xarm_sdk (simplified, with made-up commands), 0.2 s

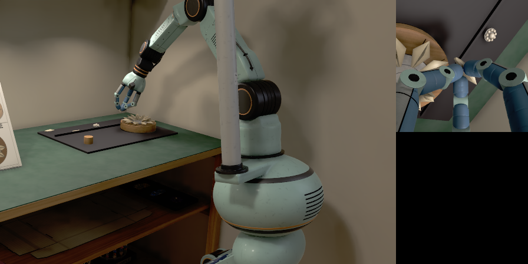R 597 -35 99, 32 26 -91, 93 10 36, 5, tips 0 -7 145, 11 4 146, -11 4 146. Base. Camera -804 1252 518, 60 -76 -25, -77 -63 9
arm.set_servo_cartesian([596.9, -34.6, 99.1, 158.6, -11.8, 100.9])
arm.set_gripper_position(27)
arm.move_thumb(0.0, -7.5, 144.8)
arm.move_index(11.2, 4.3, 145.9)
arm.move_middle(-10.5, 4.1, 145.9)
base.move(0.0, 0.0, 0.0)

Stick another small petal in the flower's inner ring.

arm.set_servo_cartesian([585.6, -48.2, 100.6, 155.0, -3.4, 122.1])
arm.set_gripper_position(0)
arm.move_thumb(0.0, -7.3, 144.7)
arm.move_index(6.5, 3.2, 144.0)
arm.move_middle(-6.5, 3.5, 144.0)
base.move(-0.2, 0.0, 0.0)
